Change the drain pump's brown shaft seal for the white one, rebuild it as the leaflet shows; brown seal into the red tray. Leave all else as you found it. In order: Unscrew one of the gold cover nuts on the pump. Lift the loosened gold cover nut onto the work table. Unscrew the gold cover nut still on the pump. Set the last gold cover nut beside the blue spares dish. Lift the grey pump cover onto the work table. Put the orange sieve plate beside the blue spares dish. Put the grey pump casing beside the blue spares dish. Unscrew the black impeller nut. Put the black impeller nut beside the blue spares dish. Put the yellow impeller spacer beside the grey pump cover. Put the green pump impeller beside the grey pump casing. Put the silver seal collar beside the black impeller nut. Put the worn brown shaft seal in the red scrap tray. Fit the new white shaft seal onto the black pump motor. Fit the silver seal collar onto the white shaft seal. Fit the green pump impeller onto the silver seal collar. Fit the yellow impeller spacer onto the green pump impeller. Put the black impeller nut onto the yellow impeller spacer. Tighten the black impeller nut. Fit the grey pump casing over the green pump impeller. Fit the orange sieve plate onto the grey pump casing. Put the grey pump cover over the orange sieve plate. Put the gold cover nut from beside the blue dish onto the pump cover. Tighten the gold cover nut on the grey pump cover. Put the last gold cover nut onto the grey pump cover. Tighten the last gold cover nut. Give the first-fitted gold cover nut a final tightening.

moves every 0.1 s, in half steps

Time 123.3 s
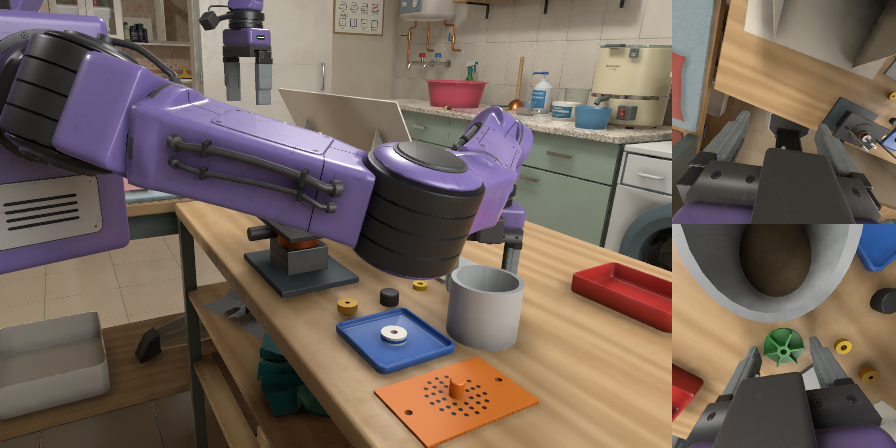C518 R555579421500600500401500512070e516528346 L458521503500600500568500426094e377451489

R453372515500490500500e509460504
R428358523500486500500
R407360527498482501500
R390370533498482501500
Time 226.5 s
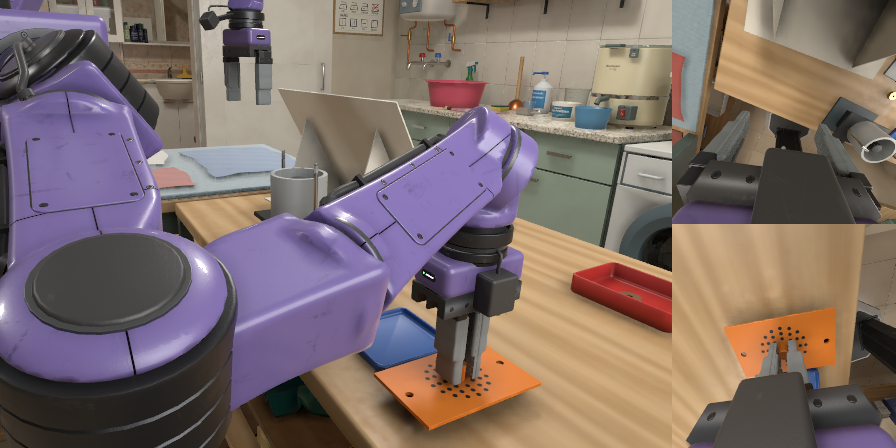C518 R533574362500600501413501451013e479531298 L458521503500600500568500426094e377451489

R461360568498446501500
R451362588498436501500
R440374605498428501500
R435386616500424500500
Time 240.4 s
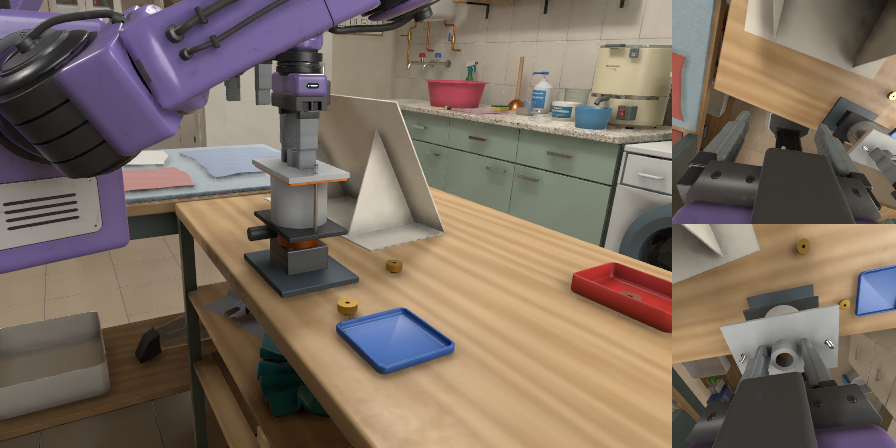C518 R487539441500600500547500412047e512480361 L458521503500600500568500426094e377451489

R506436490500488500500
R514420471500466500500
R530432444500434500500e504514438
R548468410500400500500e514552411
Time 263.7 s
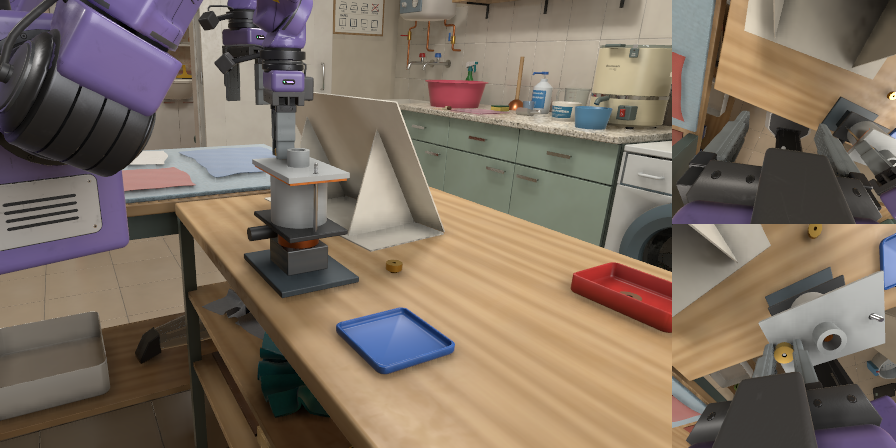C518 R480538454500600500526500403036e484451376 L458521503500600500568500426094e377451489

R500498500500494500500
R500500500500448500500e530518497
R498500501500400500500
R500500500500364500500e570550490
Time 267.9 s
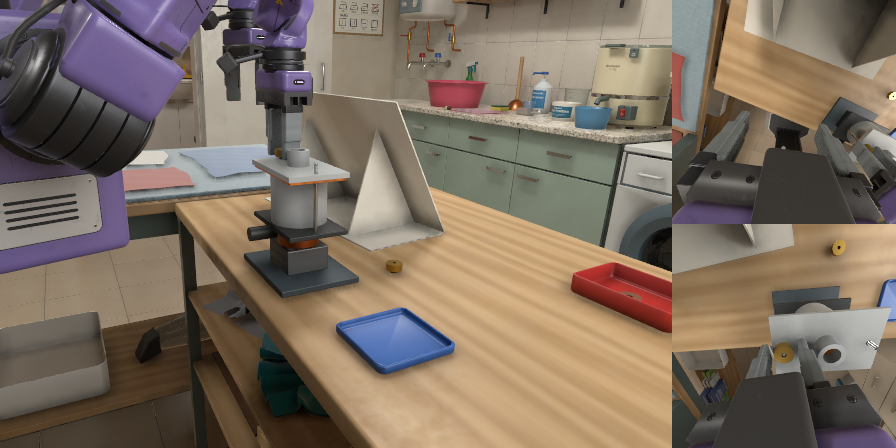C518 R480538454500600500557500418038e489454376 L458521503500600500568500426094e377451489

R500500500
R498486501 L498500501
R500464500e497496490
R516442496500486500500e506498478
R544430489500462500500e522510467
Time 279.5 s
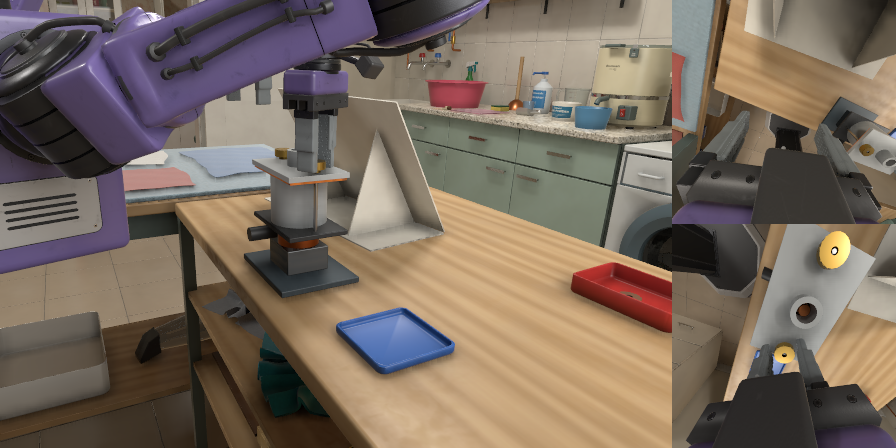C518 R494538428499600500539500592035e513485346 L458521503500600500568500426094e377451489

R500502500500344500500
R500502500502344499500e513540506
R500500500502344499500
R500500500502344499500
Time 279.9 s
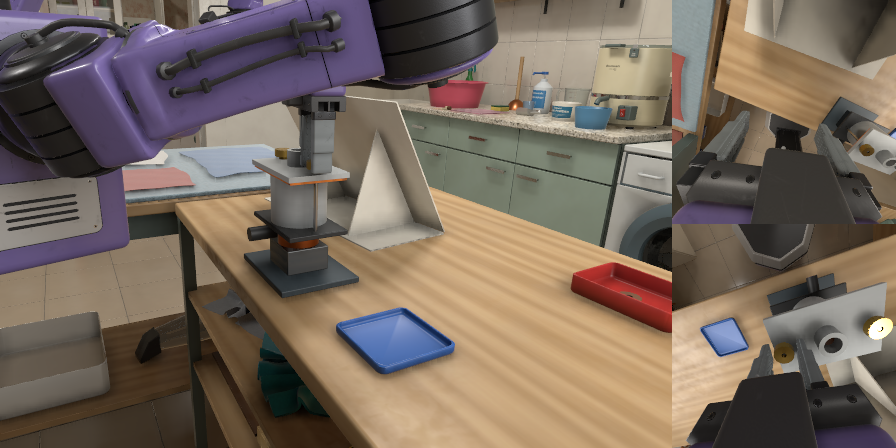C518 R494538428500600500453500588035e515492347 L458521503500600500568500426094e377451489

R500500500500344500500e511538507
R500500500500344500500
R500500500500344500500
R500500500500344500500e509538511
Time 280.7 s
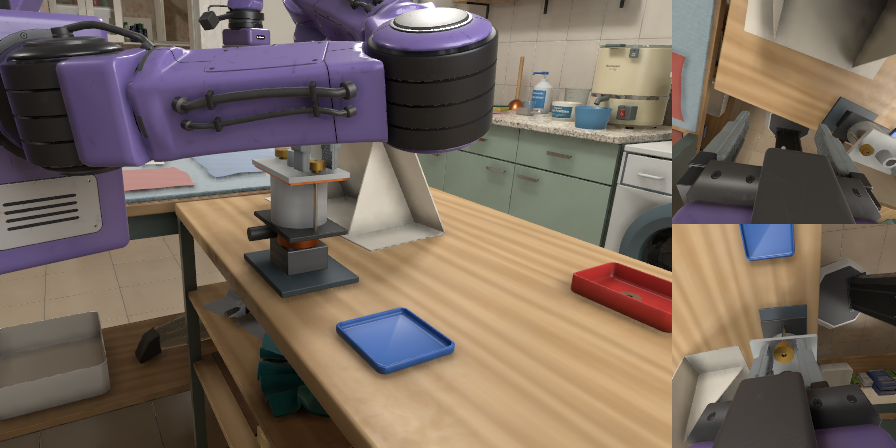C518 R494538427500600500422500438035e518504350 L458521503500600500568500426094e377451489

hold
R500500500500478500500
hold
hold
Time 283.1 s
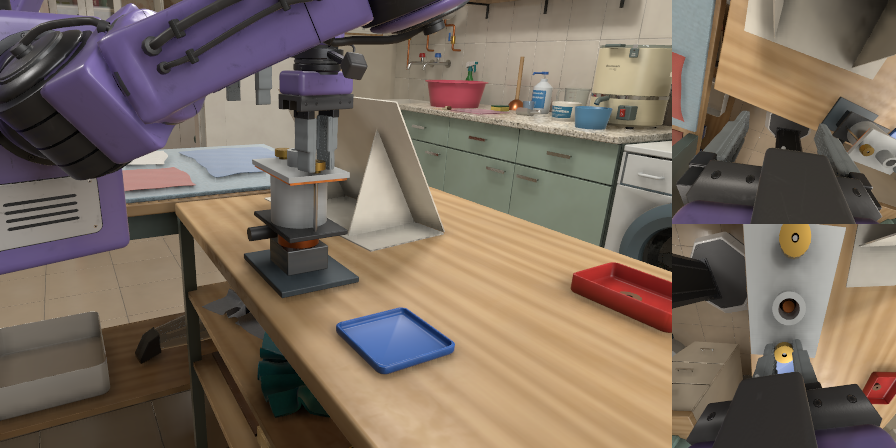C518 R494538428500600500580500560025e512483345 L458521503500600500568500426094e377451489

R499502498500652500500e483464498
R499502498500652500500
R499502498500652500500e478460498
R499502498500652500500
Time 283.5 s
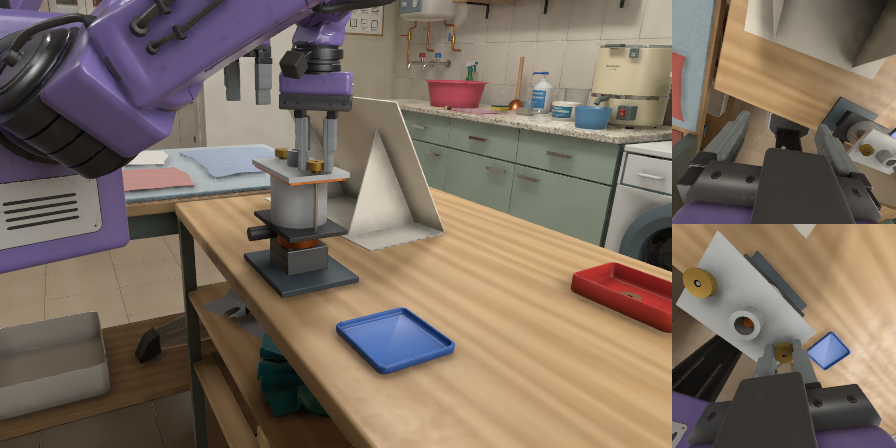C518 R494538428500600500598500478025e509476345 L458521503500600500568500426094e377451489

R499502498500652500500e471456502
R499502498500652500500
R499502498500652500500e465450504
R499502498500652500500
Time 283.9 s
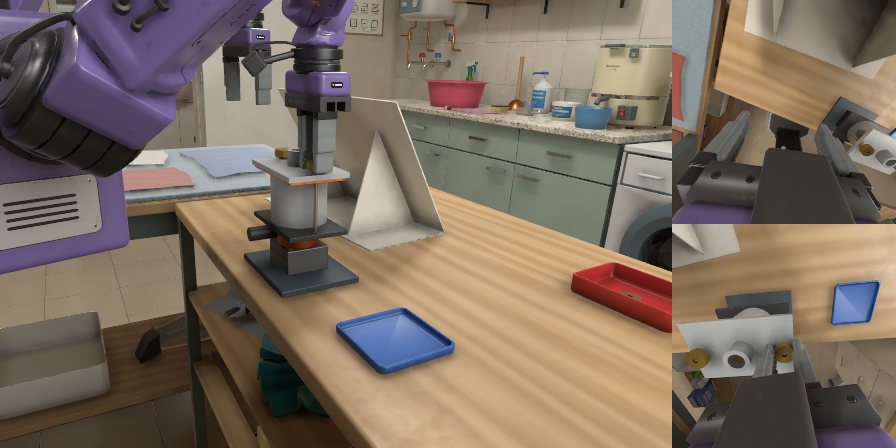C518 R494538428500600500547500412025e504468345 L458521503500600500568500426094e377451489

R499502498500644500500e459448509
R500502500500604500500
R500502500500558500511
R500502500500520500500
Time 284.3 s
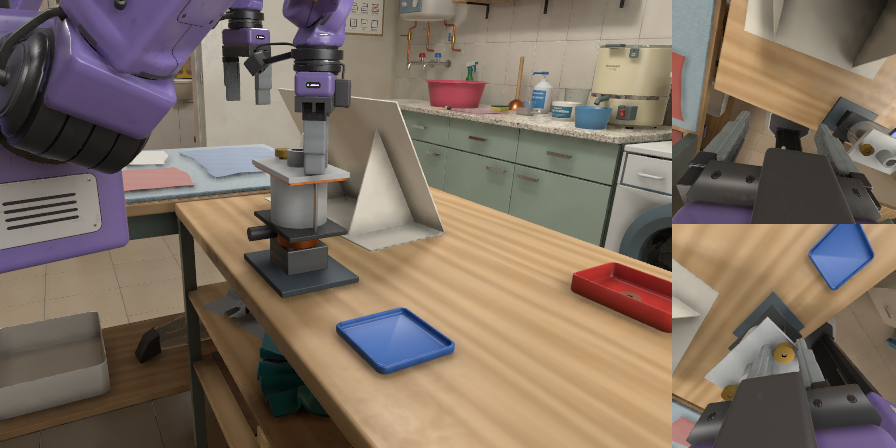C518 R494538427500600500493500400036e498462346 L458521503500600500568500426094e377451489

R498500501500494500500
R498498501500448500500
R498498501500400500500e533540493
R500500500500362500500
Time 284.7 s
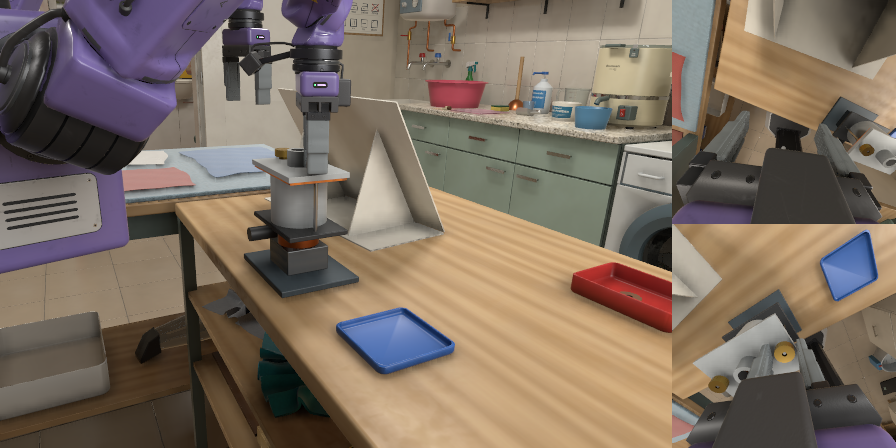C518 R494538428500600500524500403036e500463346 L458521503500600500568500426094e377451489

R502500499500348500500e544560493
R502502499500344500500
R500500500500344500500e536556498
R500500500500344500500
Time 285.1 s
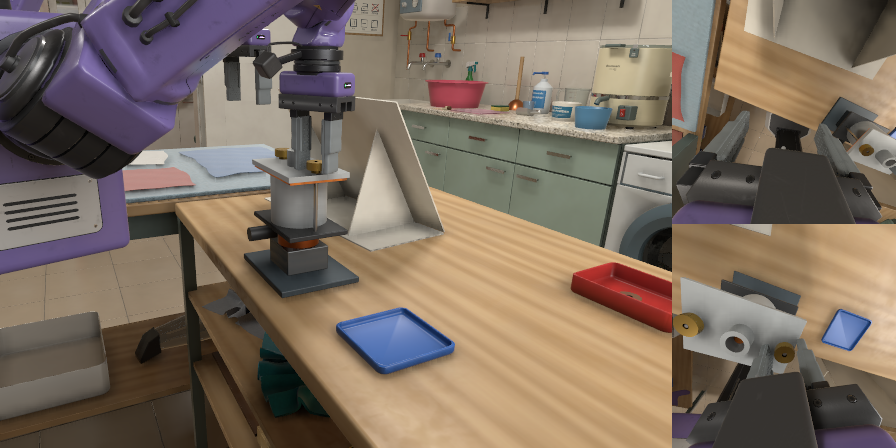C518 R494538428500600500590500457036e506473345 L458521503500600500568500426094e377451489

R500500500500344500500
R500500500500344500500e525546504
R500500500500344500500
R500500500500344500500
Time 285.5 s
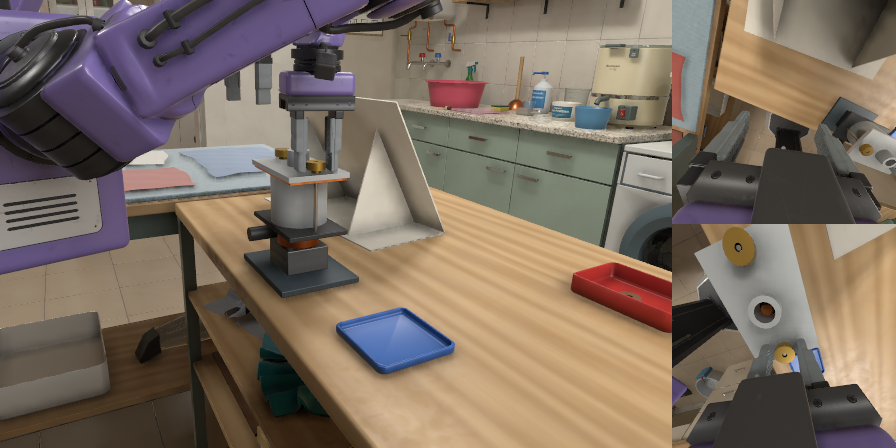C518 R494538428500600500590500543036e511480345 L458521503500600500568500426094e377451489

R500500500500344500500e519542505
R500500500500344500500
R500500500500344500500
R500500500500344500500e516540507
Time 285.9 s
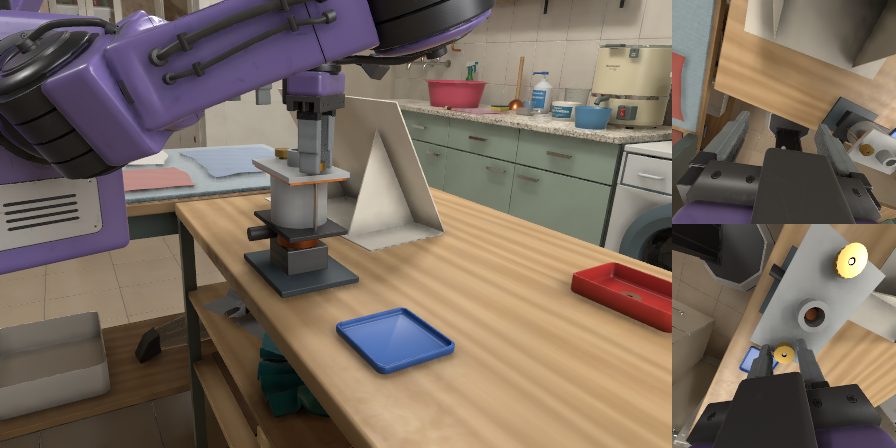C518 R494538428500600500524500597036e514487346 L458521503500600500568500426094e377451489

R500502500500344500500
R500502500500344500500
R500500500500344500500
R500500500500344500500e511538507
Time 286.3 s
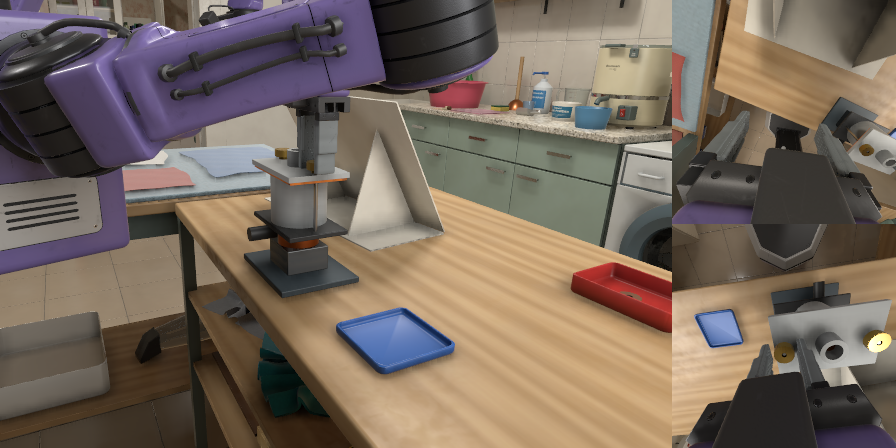C518 R494538428500600500440500580036e516493347 L458521503500600500568500426094e377451489

R500500500500344500500
R500500500500344500500
R500500500501344502500e509542508
R497500499501342502500
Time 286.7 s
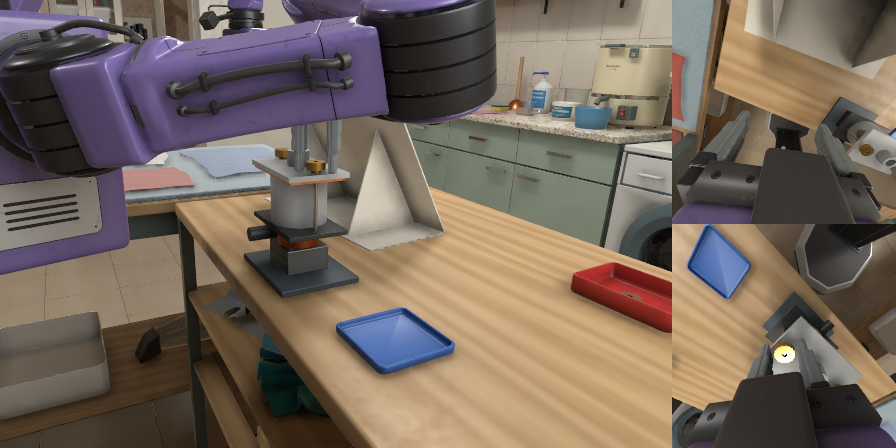C518 R494538428500600500400500503036e517499349 L458521503500600500568500426094e377451489

R499500498500342500500
R500500500500344500500
R500500500500352500500e505538513
R500500500500394500500
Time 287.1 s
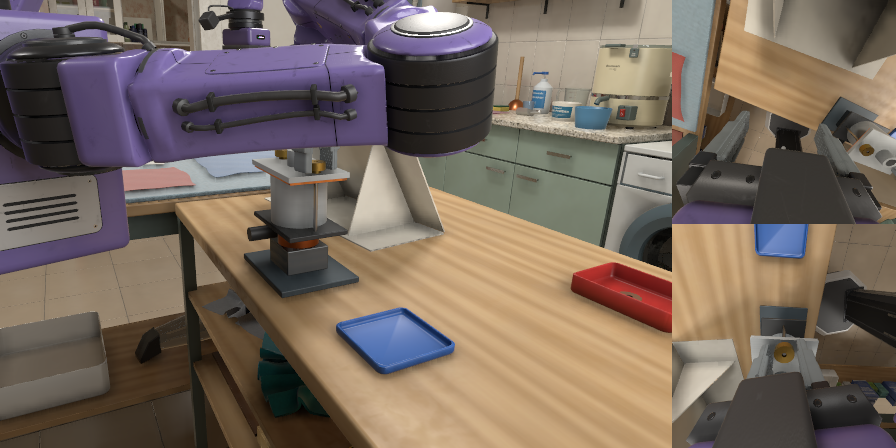C518 R494538427500600500433500426036e518505350 L458521503500600500568500426094e377451489

R500502500500440500500
hold
hold
hold
hold
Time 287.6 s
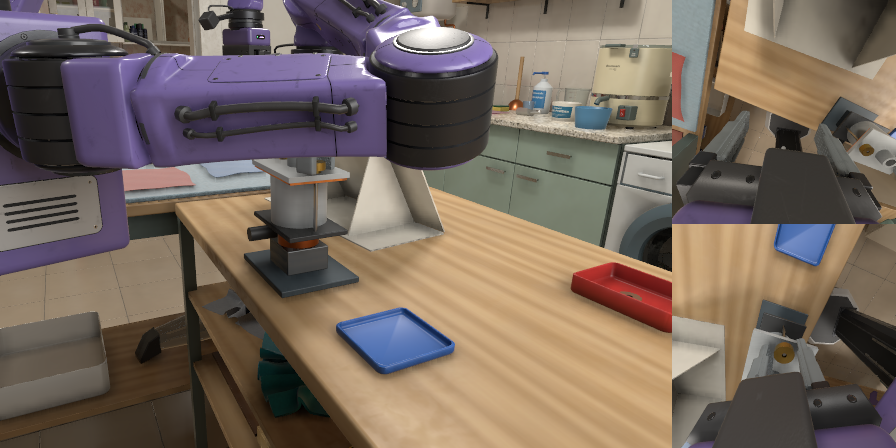C518 R494538428500600500446500416036e519507351 L458521503500600500568500426094e377451489

R500500500500504500464
R500498500500512500500
R500498500500554500500
R500498500500598500500e498478492
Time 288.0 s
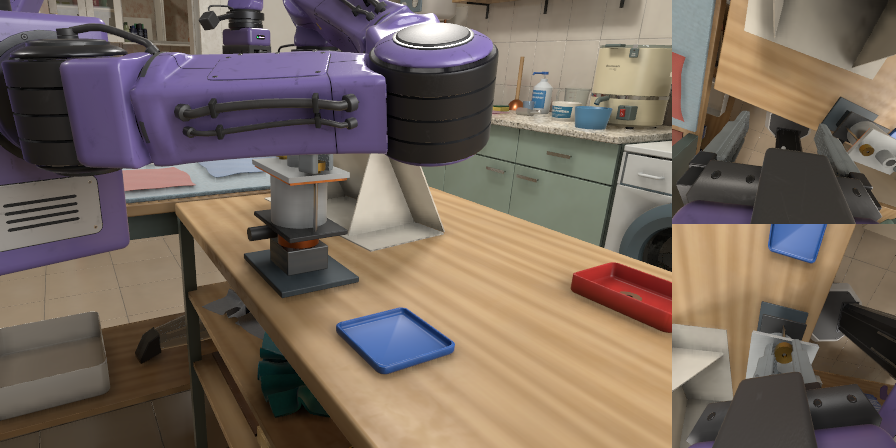C518 R494538428500600500434500425024e519507351 L458521503500600500568500426094e377451489

R500498500500636500500
R500498500500650500500
R500498500500656500500
R500498500500656500500e493464488
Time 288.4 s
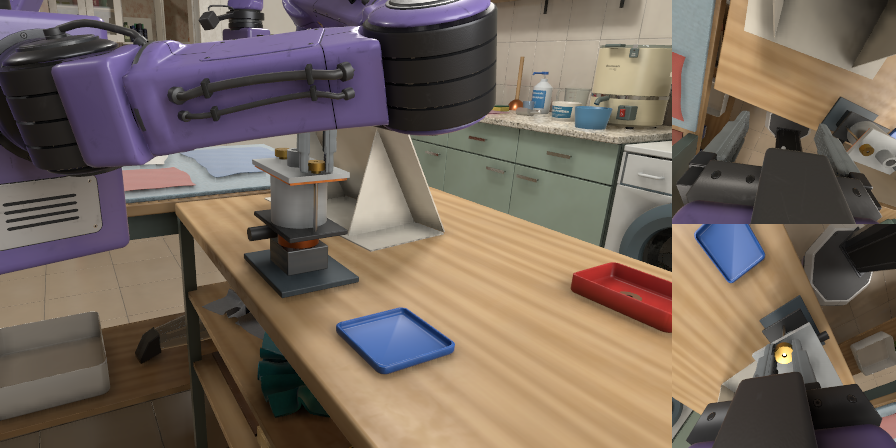C518 R494538428500600500400500498024e518501349 L458521503500600500568500426094e377451489

R500498500500656500500
R500498500500656500500
R500498500500656500500
R500498500500656500500e489462493
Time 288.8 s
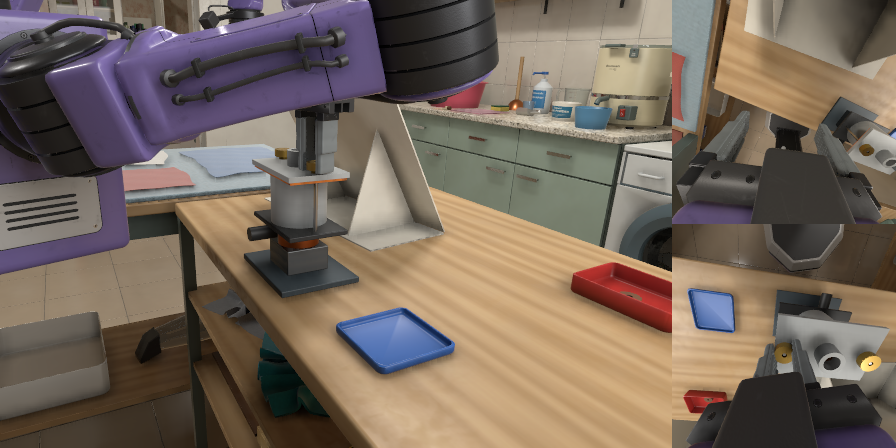C518 R494538428500600500435500576024e516495347 L458521503500600500568500426094e377451489

R500498500500656500500
R500498500500656500500e489466493
R500498500500656500500
R499498498500656500500e487466494
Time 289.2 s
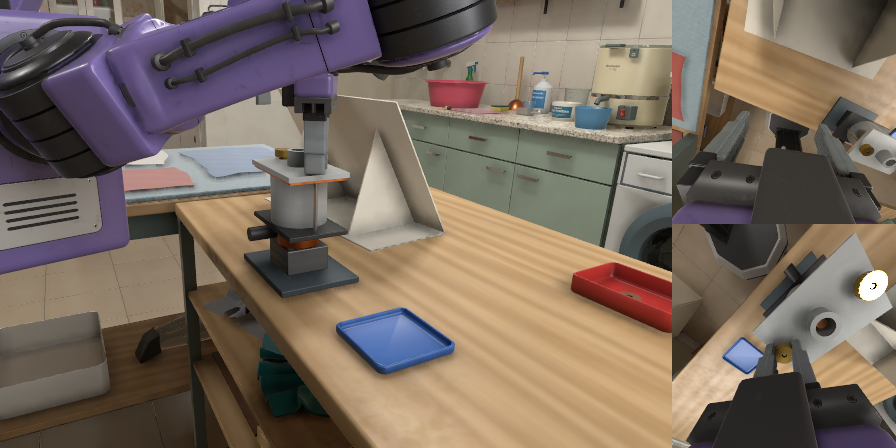C518 R494538428500600500518500598024e514489346 L458521503500600500568500426094e377451489

R499498498500656500500
R499498498500656500500
R499498498500656500500e482460497
R500498500500656500500
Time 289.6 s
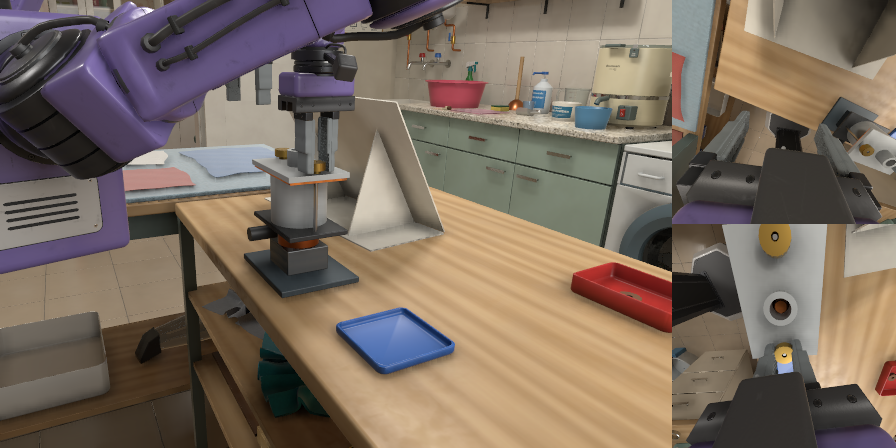C518 R494539428500600500588500548024e512482345 L458521503500600500568500426094e377451489

R500498500500656500500e480462498
R500498500500656500500
R500498500500656500500e474456499
R499498498500656500500
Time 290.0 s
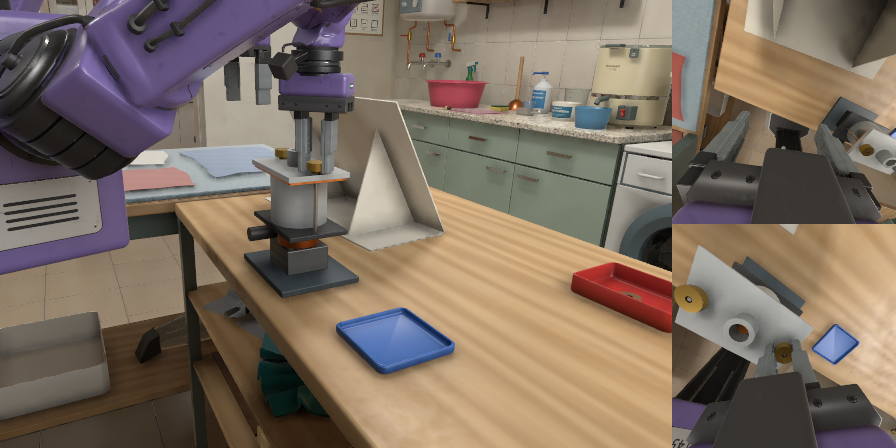C518 R494539428500600500593500463024e508475345 L458521503500600500568500426094e377451489

R500498500500656500500e469450502
R500498500500656500500
R500498500500656500500e460446507
R500498500500648500500
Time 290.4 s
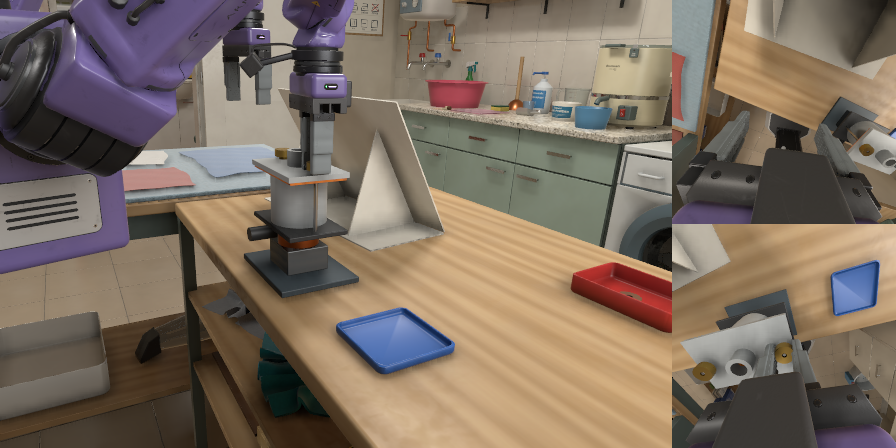C518 R494539428500600500530500405024e502467346 L458521503500600500568500426094e377451489

R500498500500608500500e469462506
R500498500500560500512
R500498500500520500500
R500498500500494500500
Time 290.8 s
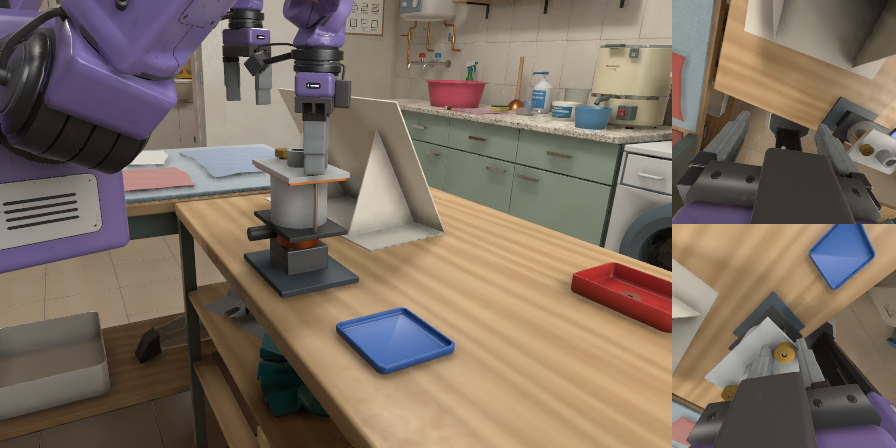C518 R494538428500600500494500400036e498462346 L458521503500600500568500426094e377451489

R500498500500448500500
R500500500500400500500e531540494
R500500500500364500500
R500500500500350500500e543558494
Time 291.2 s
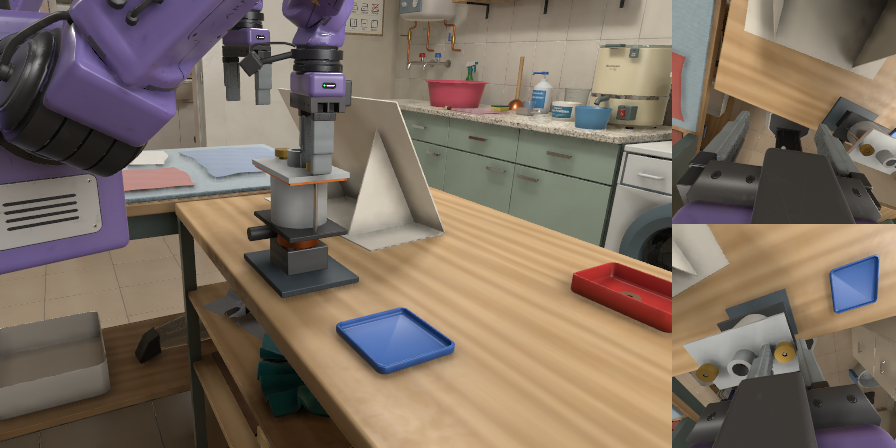C518 R494538428500600500546500411036e502466346 L458521503500600500568500426094e377451489

R500500500500348500500
R501500497500346500500e535554496
R500500500500346500500
R500500500500346500500e528548500
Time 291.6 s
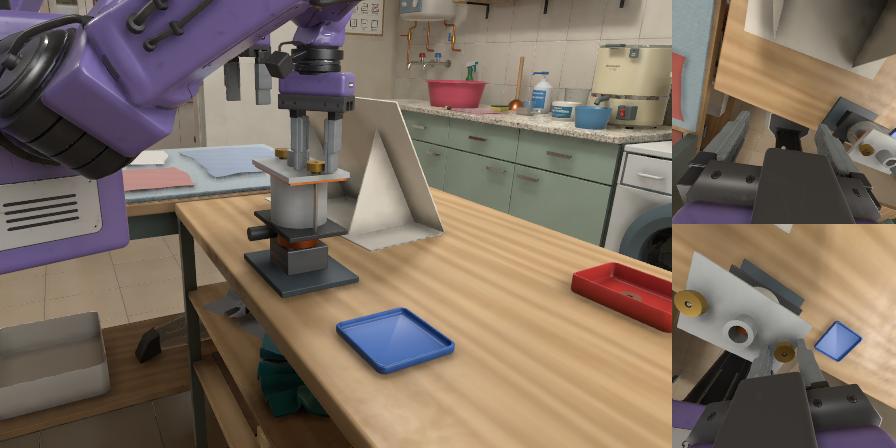C518 R494538428500600500598500478036e508475345 L458521503500600500568500426094e377451489

R500500500500346500500
R500500500500346500500e523544503
R500500500500346500500
R500500500500346500500
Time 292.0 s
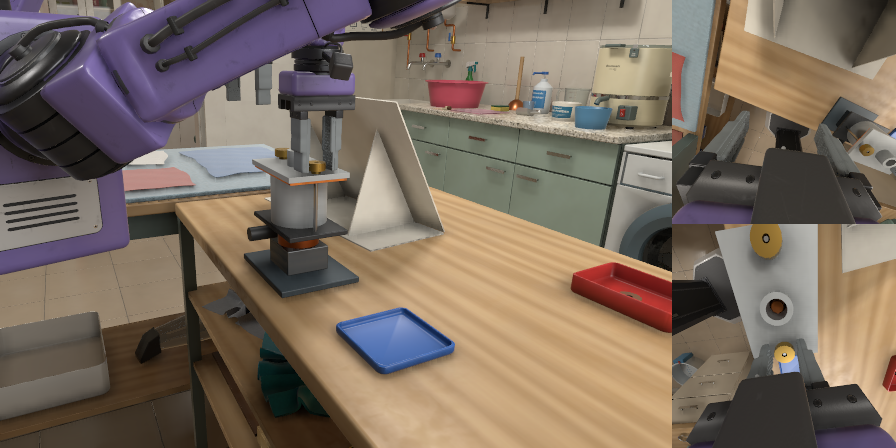C518 R494538428500600500579500561036e512482345 L458521503500600500568500426094e377451489

R500500500500346500500e518540503
R500500500500346500500
R500500500500346500500
R500502500500344500500e515540505
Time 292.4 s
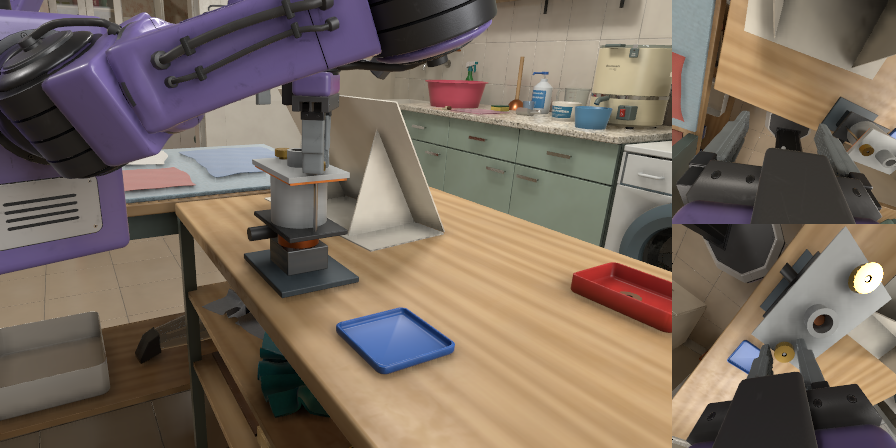C518 R494538428500600500504500600036e514488346 L458521503500600500568500426094e377451489

R500500500500344500500
R500500500500346500500
R500500500500346500500e511538507
R500500500500346500500
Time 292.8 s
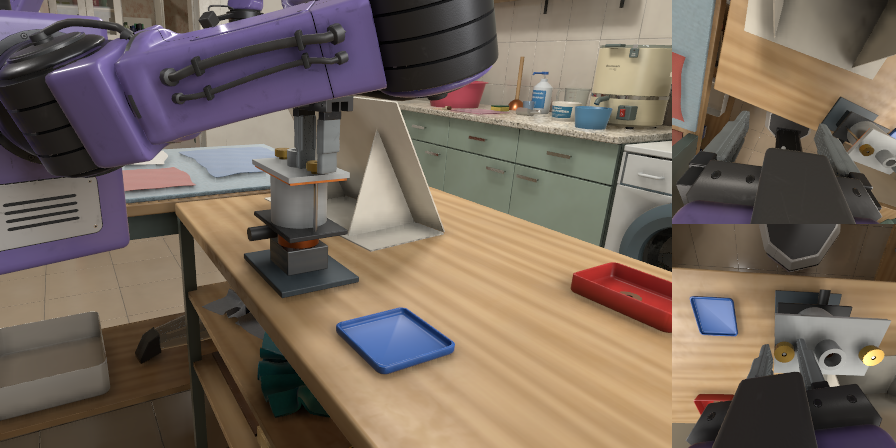C518 R494538428500600500425501567036e516494347 L458521503500600500568500426094e377451489

R500500500501346502500
R500500500501354502500e508538507
R500500500500394500500
R499502498500442500500
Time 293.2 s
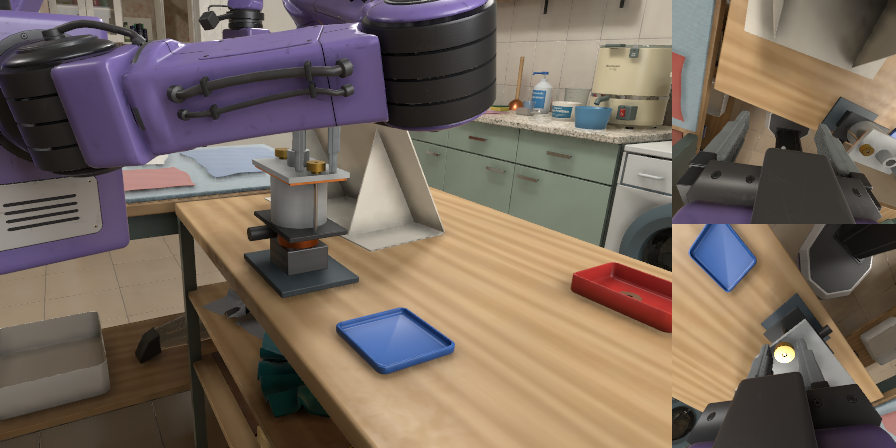C518 R494538428500600500400500498036e518500349 L458521503500600500568500426094e377451489

R498500501
hold
hold
R500500500500500500500
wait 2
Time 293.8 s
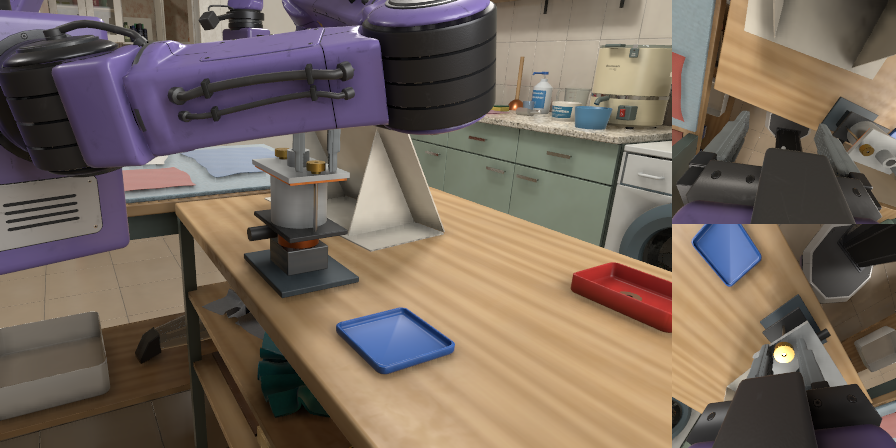C518 R494538428500600500400500493036e518501349 L458521503500600500568500426094e377451489

R500500500500502500464
R500500500500512500500
R500500500500554500500
R500500500500600500500
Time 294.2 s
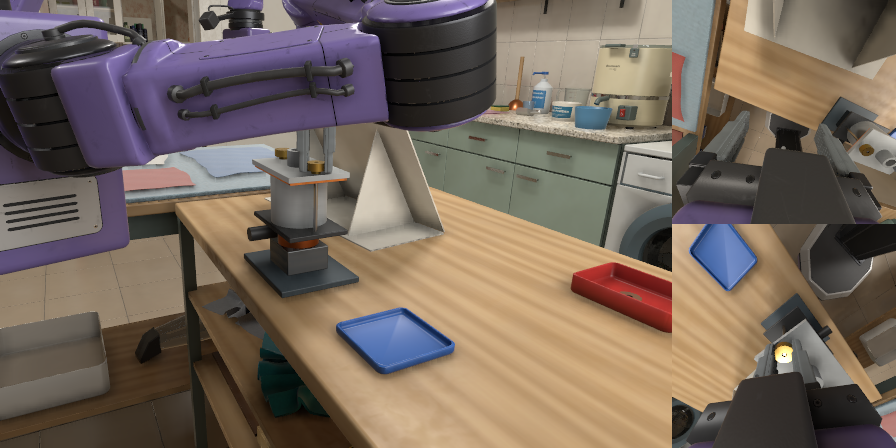C518 R494538428500600500400500508024e518500349 L458521503500600500568500426094e377451489

R500500500500638500500e492468491
R499500498500652500500
R499500498500656500500
R499500498500658500500e489464493
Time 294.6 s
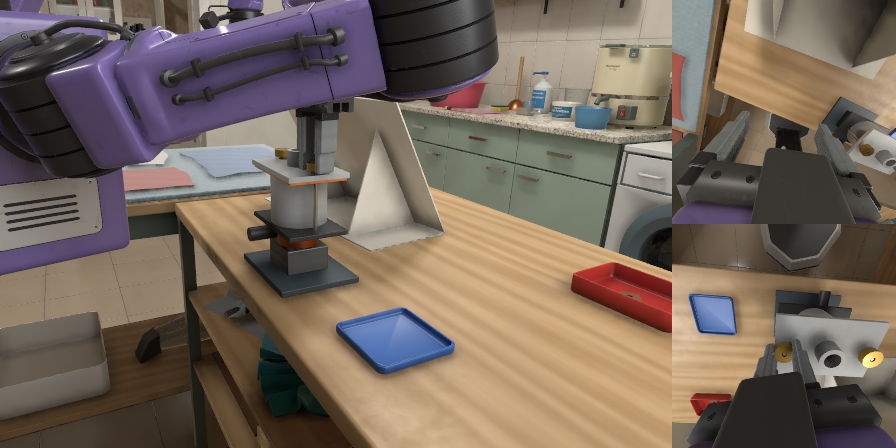C518 R494538428500600500440500580024e516494347 L458521503500600500568500426094e377451489

R499500498500658500500
R498500501500658500500e490466494
R499498498500658500500
R499498498500658500500e486464496
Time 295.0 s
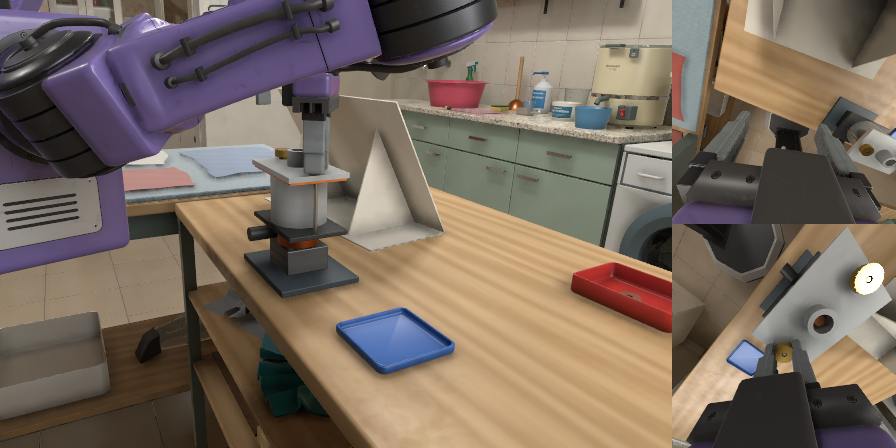C518 R494538428500600500525500597024e514488346 L458521503500600500568500426094e377451489

R499498498500658500500 L500500500
R499498498500658500500
R499498498500658500500e482460497
R500498500500658500500
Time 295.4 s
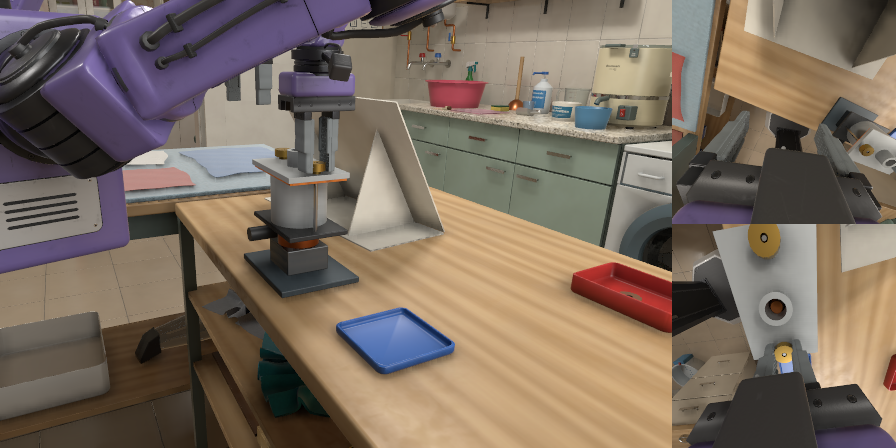C518 R494538427500600500591500541024e511482345 L458521503500600500568500426094e377451489

R500498500500658500500e478460498
R500498500500658500500
R500498500500658500500e472454500
R500498500500660500500
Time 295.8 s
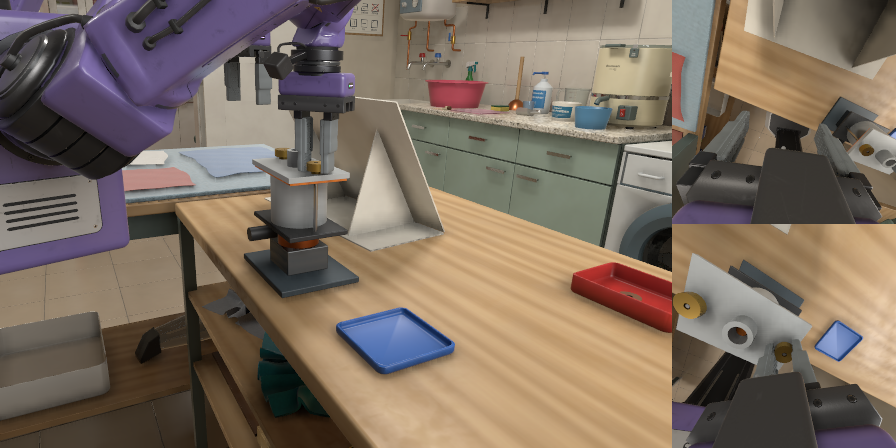C518 R494538427500600500590500456024e508475345 L458521503500600500568500426094e377451489

R500498500500662500500e467450503
R500498500500654500500
R500498500500614500500
hold
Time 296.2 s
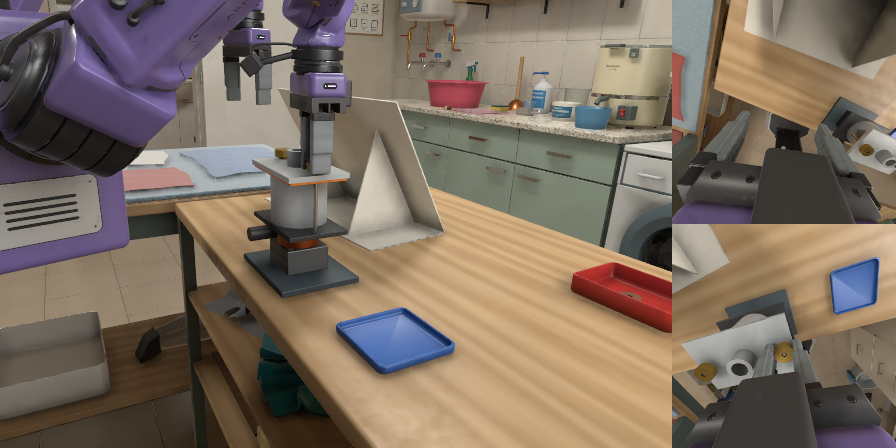C518 R494538428500600500533500406025e502467346 L458521503500600500568500426094e377451489

hold
L498500501
hold
hold
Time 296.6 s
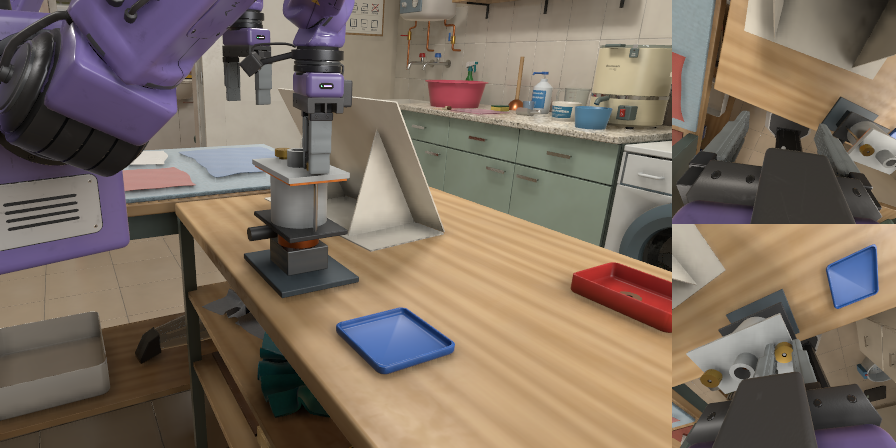C518 R494538428500600500528500404024e501465346 L458521503500600500568500426094e377451489

R500498500500500500500
R500498500500508500500
R500498500500538500500e490488503
R500498500500574500500
R500498500500602500500e468464509
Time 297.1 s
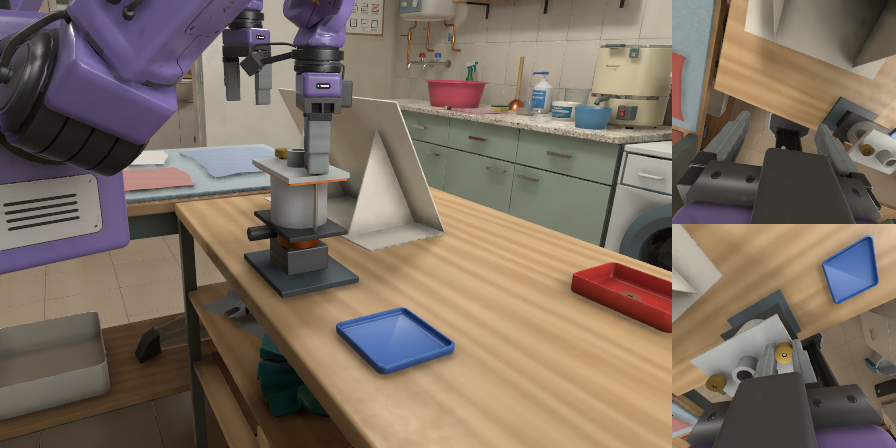C518 R494538428500600500513500401025e500464346 L458521503500600500568500426094e377451489

R500498500500616500500
R499498498499618498500e456454511 L502500499
R499498498499612498500 L502500499
R499498498500580500500
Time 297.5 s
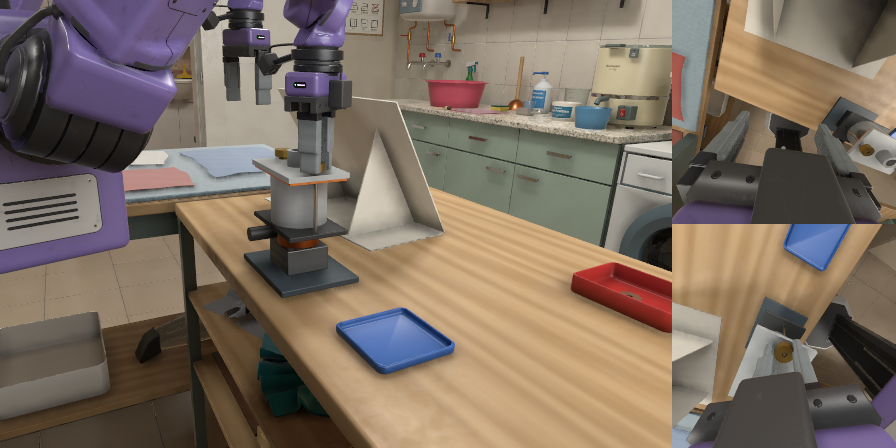C518 R494538428500600500451500413025e493457348 L458521503500600500568500426094e377451489

R502500499500544500500
hold
hold
hold
